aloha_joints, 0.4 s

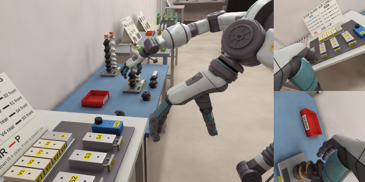R joints 78 83 -66 97 48 -37 7, 710 -669 125, 15 -47 -87, 95 31 -1, 69, tips 21 13 153, 34 102 155, 9 103 155. L joints 76 87 -38 140 66 -75 54, 543 345 329, 0 0 -100, -100 0 0, 119, tips 22 14 152, 30 -130 154, 6 -130 154. Torso joints 422. Base. Camera 650 850 664, 2 -92 -40, -100 0 -4
[1.322, 1.518, -0.667, 2.435, 1.155, -1.306, 0.940, 1.00, 0.022, 0.014, 0.152, 0.030, -0.130, 0.154, 0.006, -0.130, 0.154, 1.362, 1.451, -1.159, 1.691, 0.842, -0.654, 0.117, 0.58, 0.021, 0.013, 0.153, 0.034, 0.102, 0.155, 0.009, 0.103, 0.155, 0.422, 0.000, 0.000, 0.000]

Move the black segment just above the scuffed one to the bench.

[1.322, 1.517, -0.667, 2.434, 1.155, -1.308, 0.940, 1.00, 0.022, 0.014, 0.152, 0.030, -0.130, 0.154, 0.006, -0.130, 0.154, 1.359, 1.451, -1.159, 1.688, 0.837, -0.648, 0.119, 0.53, 0.021, 0.019, 0.153, 0.034, 0.098, 0.155, 0.009, 0.099, 0.155, 0.422, 0.000, 0.000, 0.000]
